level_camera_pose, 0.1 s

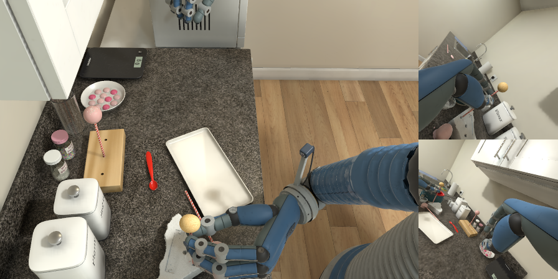R -48 590 955, -36 86 -35, -62 -50 -60, 26, tips 26 49 198, 37 101 200, 7 101 199, -22 101 194. L -23 688 318, -100 6 1, 2 9 100, 1, tips 27 -62 199, 37 -89 200, 8 -87 199, -22 -84 194. Camera 862, 0 77 64, 100 0 0
R488647489464586465438450440026t500500500i500500500m500500500r500500500 L494672329400506501502509600001t500500500i500500500m500500500r500500500

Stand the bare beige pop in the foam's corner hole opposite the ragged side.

R488647489464586465438450439026i500499500r500499500 L494673330400506501502509600000t501495499i500503499m500501499r500499500
